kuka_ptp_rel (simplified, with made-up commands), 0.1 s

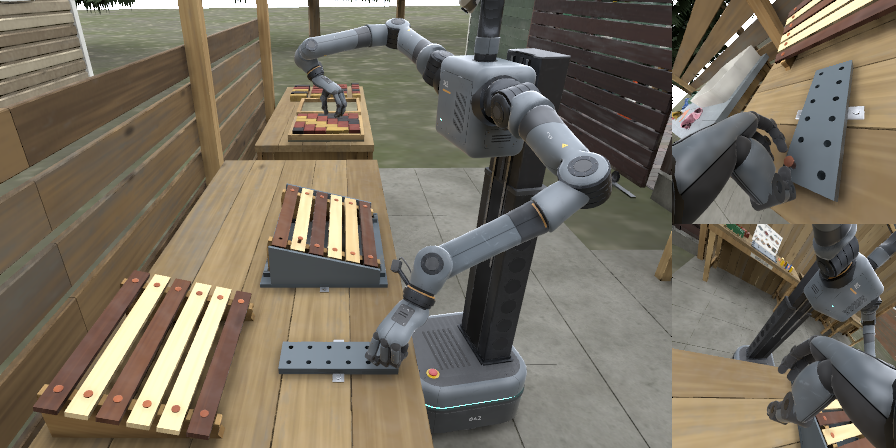R joints 100 98 -103 98 139 -104 -124, 418 -420 291, 0 1 -100, -77 64 1, 43, tips 17 17 124, 26 77 125, 6 76 125, -15 77 121. L joints -13 75 -19 95 30 -39 70, 471 580 19, 0 0 -100, -81 -58 0, 10, tips 17 -28 108, 26 -65 109, 6 -44 75, -13 -40 66. Torso joints 708. Base. Camera 692 1239 702, -15 -87 -47, -99 17 -1

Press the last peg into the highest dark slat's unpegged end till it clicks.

L: PTP_REL {A1 0.07, A2 -0.18, A3 -0.03, A4 0.23, A5 -0.30, A6 -0.30, A7 0.19}
L: GRIP(9.3)
